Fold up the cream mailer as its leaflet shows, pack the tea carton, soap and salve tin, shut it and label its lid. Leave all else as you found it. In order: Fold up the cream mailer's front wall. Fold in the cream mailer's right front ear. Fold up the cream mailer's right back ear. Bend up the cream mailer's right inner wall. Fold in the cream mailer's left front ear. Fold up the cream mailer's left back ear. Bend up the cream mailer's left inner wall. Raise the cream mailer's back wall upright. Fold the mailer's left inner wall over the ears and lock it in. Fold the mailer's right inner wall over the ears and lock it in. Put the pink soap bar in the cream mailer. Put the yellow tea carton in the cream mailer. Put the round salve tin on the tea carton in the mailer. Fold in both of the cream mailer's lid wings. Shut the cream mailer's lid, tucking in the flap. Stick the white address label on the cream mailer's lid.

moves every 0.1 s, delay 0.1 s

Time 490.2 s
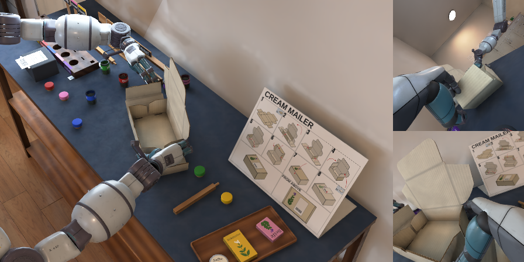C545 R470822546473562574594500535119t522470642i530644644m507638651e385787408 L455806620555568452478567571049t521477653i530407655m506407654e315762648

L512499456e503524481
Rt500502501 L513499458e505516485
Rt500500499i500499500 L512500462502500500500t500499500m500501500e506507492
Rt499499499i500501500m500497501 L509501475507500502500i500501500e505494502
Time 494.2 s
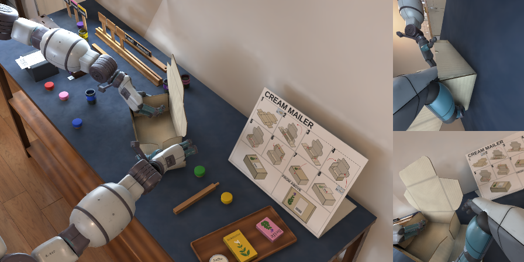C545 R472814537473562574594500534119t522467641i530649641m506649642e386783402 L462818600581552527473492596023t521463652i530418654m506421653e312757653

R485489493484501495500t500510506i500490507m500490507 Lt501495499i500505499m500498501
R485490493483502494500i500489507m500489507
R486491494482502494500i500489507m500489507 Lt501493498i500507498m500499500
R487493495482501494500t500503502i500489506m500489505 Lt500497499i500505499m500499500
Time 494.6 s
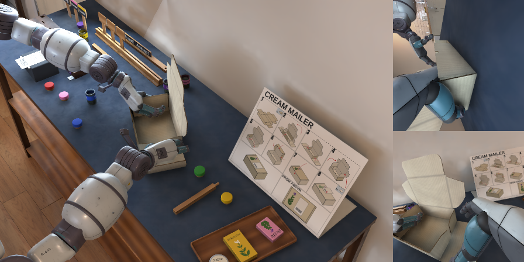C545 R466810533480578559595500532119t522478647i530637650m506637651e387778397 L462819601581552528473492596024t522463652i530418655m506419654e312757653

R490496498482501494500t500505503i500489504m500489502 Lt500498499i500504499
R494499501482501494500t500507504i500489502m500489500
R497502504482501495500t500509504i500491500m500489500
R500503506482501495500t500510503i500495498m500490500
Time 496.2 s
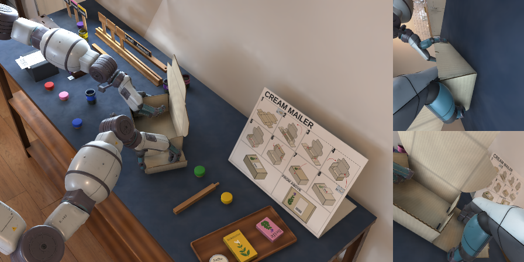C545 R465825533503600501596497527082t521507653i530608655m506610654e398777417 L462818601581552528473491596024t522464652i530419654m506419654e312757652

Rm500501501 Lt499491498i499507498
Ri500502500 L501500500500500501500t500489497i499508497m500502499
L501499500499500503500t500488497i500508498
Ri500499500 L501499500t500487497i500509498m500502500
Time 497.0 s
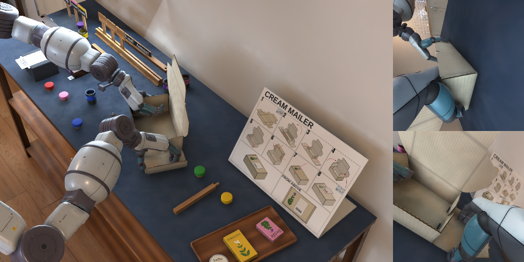C545 R465825533503600501596497527083t521506653i530610655m506610654e398777417 L462819601579554528472492596019t521462652i530421654m506423652e313755653

Rm500502502 Lt501486496i500510497m500502500
hold
Rt500501501 L501500499500500502500
L501500499499500503500
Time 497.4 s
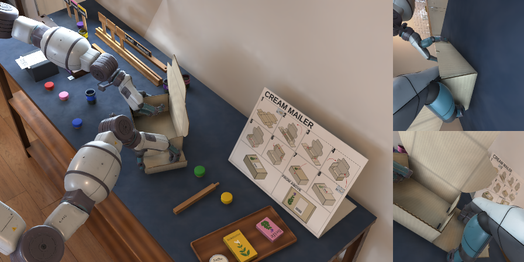C545 R465825534504600501596496527085t521504653i530610655m506610654e398777417 L462819601579554528472492596018t521462652i530421654m506425652e313755653

L501499499499500503500
Rm500503501
hold
Rt500501500 L501501498
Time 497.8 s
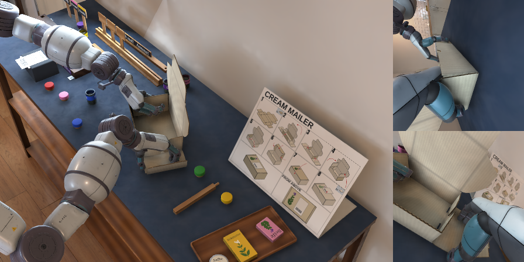C545 R465825533503600501596496527084t521505653i530610655m506610655e398777417 L462818601578557527472492596017t521461652i530421654m506425652e314754653

hold
Rm500503501
Rt501501500
Le498508497
Le495517494
Lt501488497e492524491
Rt501501500 L501501499e492526489
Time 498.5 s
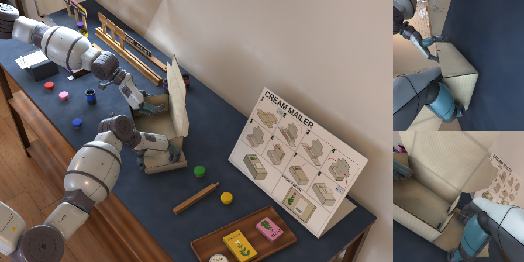C545 R465825533504600501596496527084t521505653i530610655m506610655e398777417 L462818601577557527472492596017t521461652i530421654m506425652e313757652

Rm500503501 Le492526488
L501502499t501487497e492527486
Le493528485
Rt500501500 Le493528483
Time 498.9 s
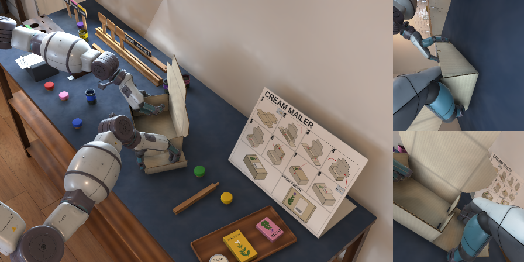C545 R465825533503600501596496527084t521506653i530610655m506610655e398777417 L462818601578557527473492596017t521461652i530422654m506425652e309767648

Le494528482
L501501499e495523484
Le497514490
hold
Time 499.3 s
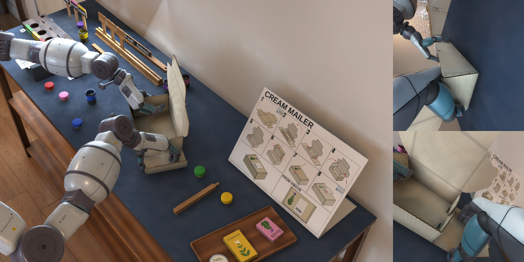C545 R465825533503600501596496527084t521506653i530610655m506610655e398778417 L462818601578557527473492596017t521461653i530422654m506425652e307777641

L501501499t501486496i499511497m500501500
Rm500504501
hold
Lt502486496
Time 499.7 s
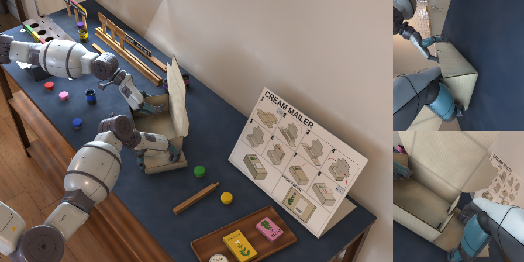C545 R465825533503600501596496527084t521506653i530610655m506610655e398777417 L462818601578557527472492596016t521461653i530423654m506426652e306779640

Lt501492498i500506498
L502500500501501499500t500499500i500501500
L502500501t500501500i500499500m500499500
L502500502501502498500
L502500503501502497500t500500499i500500499m500498500
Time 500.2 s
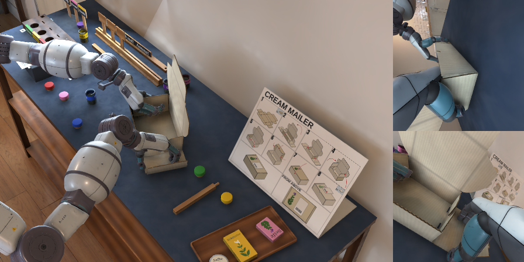C545 R465825533503600501596497527084t521506653i530610655m506611654e398778417 L462818601578556527473491596018t521462653i529421655m506426652e306778640

L503502504502501493500t500500499i500500499m500498500
L505505504502501492500t500503500i500498500m500496500
L504510502502500494500
L503514501i500499500
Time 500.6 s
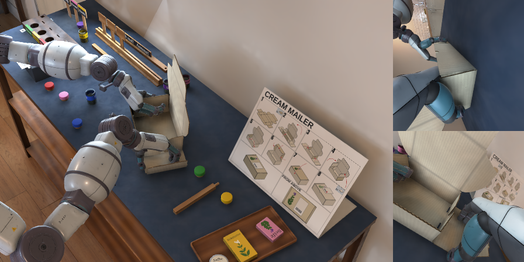C545 R465825533503600501596497527084t521506653i530610655m506611655e398778417 L464818601583549526474492596022t521464652i530418654m506423652e305779641

Rm500502500 L503520501501500498500
L504522501
Rt500499500 L503521501i500501500
Rm500499501
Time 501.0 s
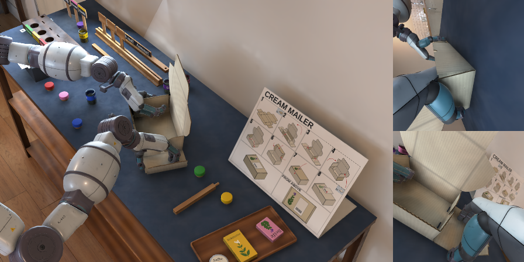C545 R464825533503600501596497528084t522507653i530610655m506613654e398777417 L464819601582550528473491596026t521466653i530417654m506421653e306779640

L504517502501502493500
Rm500498501
hold
Rm500498501 Lt500499500i500501499
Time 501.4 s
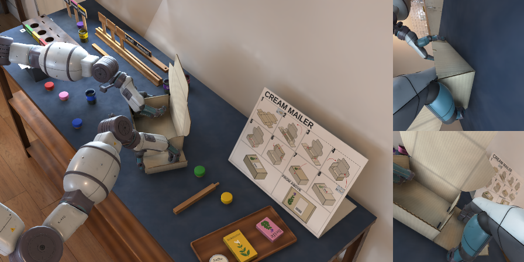C545 R464825533503600501596497528085t522506653i530610655m506613654e398778417 L464820602580552529472490596026t521466653i529417654m506421653e306780639

Rt499499500m499497501 L503512502501503492500t501501500i500499500m499499502
R502506501 L502505507500503494500m499501502
Rm499497501 L502500509500504495500i500498500m500502501
L502499507i500499500m500505500
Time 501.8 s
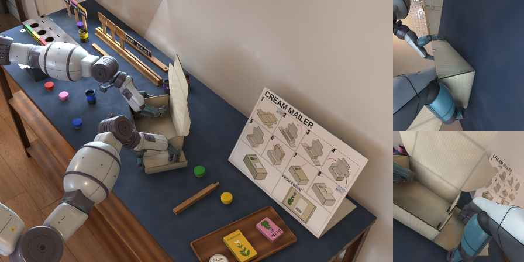C545 R464825533503600501596496528085t521505653i530610655m506611655e398778417 L464820602580553529472490595028t521466653i529416654m506421654e306780639

Rm499499501 Lm501500500
Lt500493499i500505499m500502499
Rt500501500 Lt501485497i500510498m500504498
Rm500499500 Lt502478494i500515496m500507497
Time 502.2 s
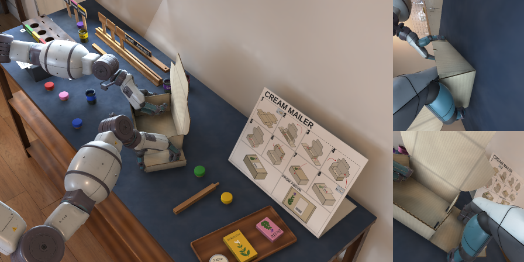C545 R465825534503600501596496528085t521505653i530610655m506610655e398778417 L464819604582550528474490596026t522465653i530415654m506422654e306778641

Lt502484495
L499504500t501484495i500510498m500505499
Rt500501500 Lt501484495m500505499
Rt500502500m499500501 Lt501484495
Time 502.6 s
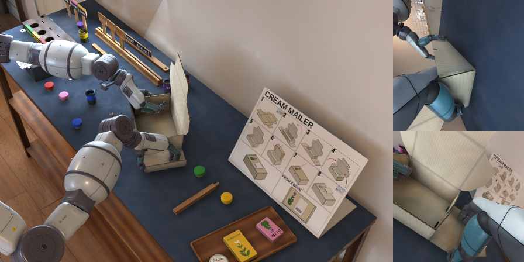C545 R465825534503600501596497528085t521505653i530610655m506610654e398777417 L465819604582550528473490596011t522457651i530424652m506428652e305778641

Lt502482495i500507498m500505499
Lt502482494i500508498m500505499
Lt502482494m501506498
Lt502481494i500508498m501507498
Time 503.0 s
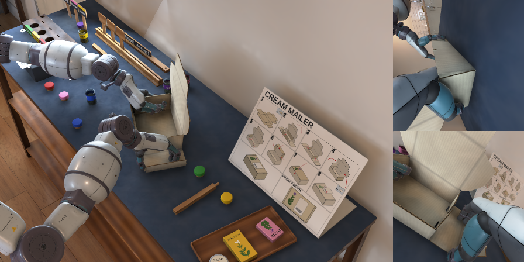C545 R465825534503600501596497528084t521505653i530610655m506610654e398777417 L464819604582550529472490596008t522456652i530426653m506429653e305778641

hold
hold
L500504499
L501505500t502481493m500506497
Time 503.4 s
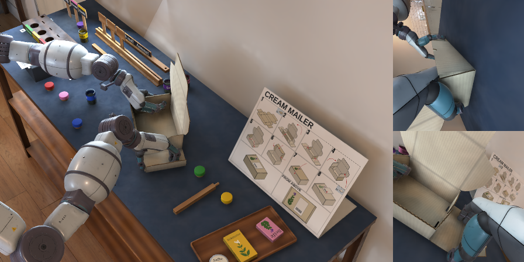C545 R465825534503600501596497528084t521505653i530610655m506610654e398777417 L464819605582550529472490596006t522456652i530428653m506430654e305778641

L504507503499504497500
L506511506499505496500
L504515506500505496500
L502519504500504495500t502483494i499508497
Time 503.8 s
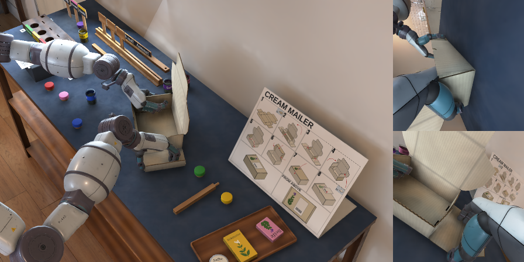C545 R464825534503600501596497528084t521506653i530610655m506610655e398777417 L466819605582550528474491596004t522454651i530428653m506430653e306777641

Rt500501500 L500522503t502482494i499509497m500507498
Rm498500500 L500524503496502496500
L500526503
L500527504
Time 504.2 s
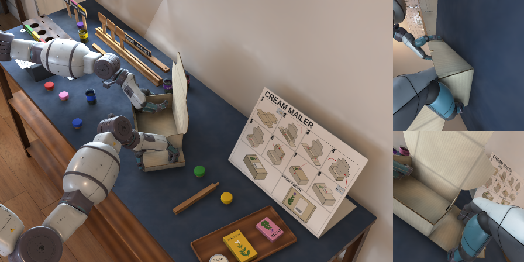C545 R464825533503600502596496528084t521506653i530611654m506610655e398777416 L466819605583548527477485596004t522455652i529429653m506432653e308776641

L500528504494500494500
Ri500498500 L500530504
L500532505
Rm499500499
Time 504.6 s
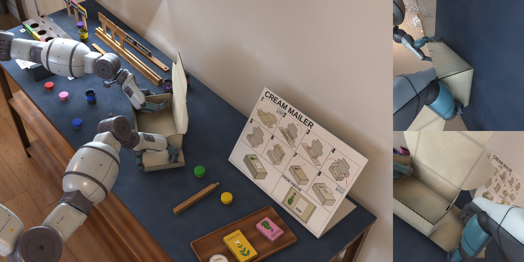C545 R464825533503600502596496528084t521506653i530611654m506610655e398778417 L466819605584548526479484596004t522456652i529430652m506433653e308776641

L500533506
hold
Ri500499501m499501500
hold
hold
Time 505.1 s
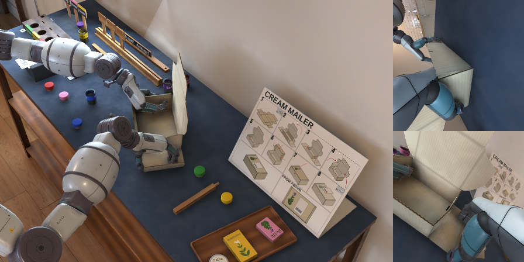C545 R464825533503600502596497528083t522506653i530610655m505610654e398778417 L466819605584548526480483596004t522457652i529430652m506434653e309775642

Rt499500500
Rm499502501 L499529506490497495500t501481494i500506498m500503498
L498519504488499497500t501483494i500505498
Rm500502501 L497511502487500499500t501484495i500504499m500502499
Ri500501499 L497511502488500498500t502484495
Rt500502500i500503499 L497514502490500497500i500503499
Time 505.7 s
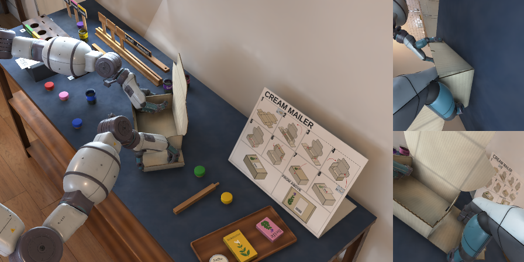C545 R464825533503600502596497528083t521505653i530607655m505610655e398778416 L466819605583551524480486597005t521457652i529430653m506433653e309774643

L497518501491501496500t502486495
Ri500503500 L498521501491501496500t502487496
Ri500503500m499502500 L497523501
Rm499502500 L497526502491500497500
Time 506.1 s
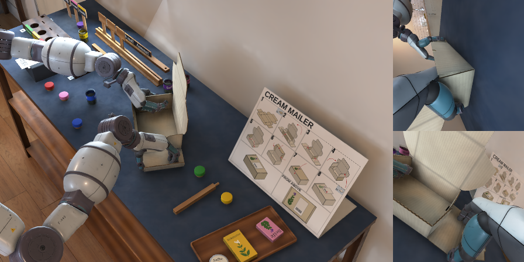C545 R464825533503600502596497528083t521506653i530609654m506610655e398777417 L466819605584550523479490597005t522456652i529430653m505432654e308775642

Rt500501501 L497527502
L497529503489498497500
Ri500503500 L497531503
L497532504
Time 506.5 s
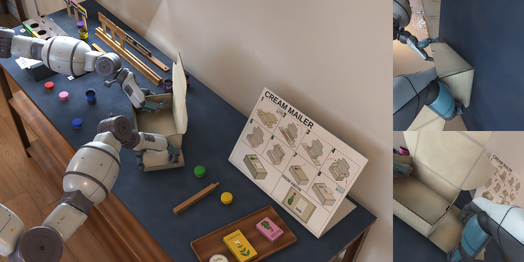C545 R464824533503600502596497528083t521507654i530610654m506611655e398777416 L466818605585548522481489598006t523458653i529430653m506433653e308774643

Rt500498499 L497534504487497498500
Rt500501500i500498501m500499500 L497535504486496498500
Rt500505500i500496501m500497500 L497537504485495498500
Ri499496500 L498538505484495498500
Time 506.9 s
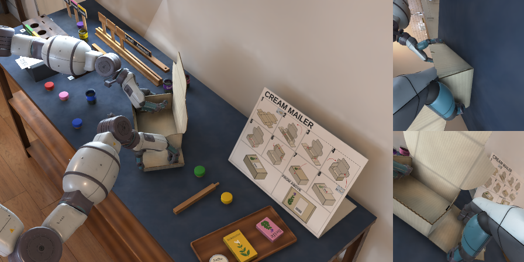C545 R464824533503600502596496528084t522506653i530610655m506612655e398777416 L466818604586547521483487598006t524459653i529430653m506434653e309772644

Rt500503500
Rt500501500i499496500
Rt499500500i500497500
Rt499500500 L495540500
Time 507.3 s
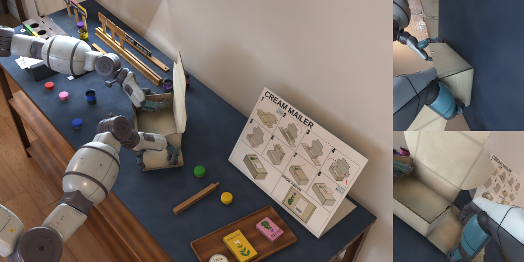C545 R464824533504600502596496528079t522508654i530607654m506609655e398778416 L467818606586545522482489598005t525457653i529430653m506433653e308773644

Rt499499500i499499500
Rm499501500
Ri499503501m499502500
L495536501486496500500
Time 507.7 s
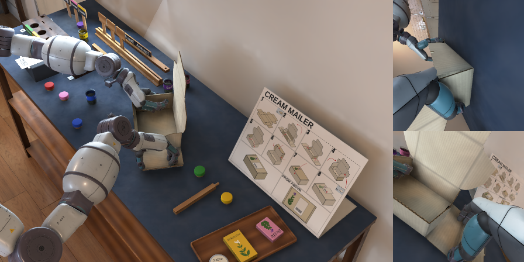C545 R464824533504600502596496528080t521507654i530607654m506608655e398778416 L467818606586546522482488598004t525457653i529430653m506433653e308773644

Ri499503500 L495529503488497501500
R504502501t500503500i500496500m500498500 L496520503489499502500
R504488502t500509500i500492500m500497500 L497510502490499502500
R502473505498497502500t501515499i499489499m500495499 L497504500492499502500t501485496i500505499m501504499
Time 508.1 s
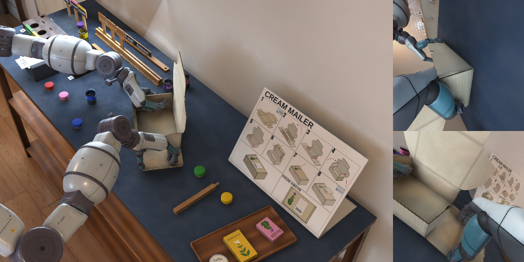C545 R464824533503600502596497528079t521508654i530605655m507608655e398778416 L466819606584549522482487598004t522456652i529429653m505433653e309773644

R499464509497490500500 L496503497i500506498
R496465511496484499500t500514499i500490499m500492500e516477500 Le494505497
R495469511496481499500t500512499i500490499m500490500
R496472513496480500500t499497501i500500501m499499501
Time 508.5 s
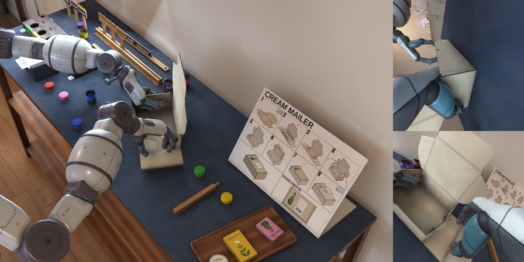C545 R464810537504600498590497543050t522525653i530592654m506600654e403772417 L465818607583553520481492598004t521455653i529430653m506431654e308774643

R497479517496480500500t499496501i500501501m499500501
R498484521497480500500t499499501i500498501m500498501
R499490524497480499500t500504500i500495500m500495500 L499504499
R500494526497480499500t500506500i500494500m500494500 Lt502486495i500504499m500507497
